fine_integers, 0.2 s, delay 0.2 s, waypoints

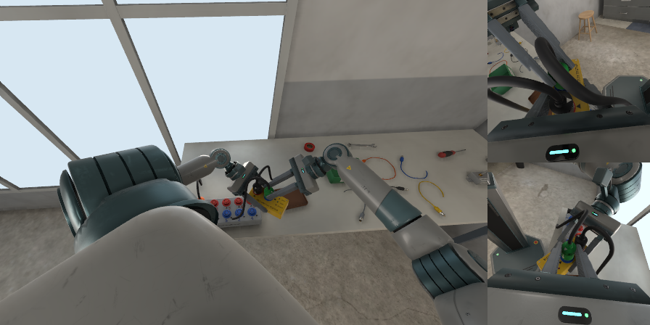R 410 270 227, -60 43 -67, 54 84 6, 34. L 410 264 161, 32 -73 -60, -95 -28 -15, 70. Camera 105 62 832, 41 48 -77, 76 -66 0
41011,26984,22699,-6220,-22493,-3605,3366,41031,26386,16129,19408,-15601,10969,6970

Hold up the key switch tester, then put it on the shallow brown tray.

41067,26891,22215,-6366,-22503,-3739,0,41044,26408,16257,19418,-15543,10966,5937
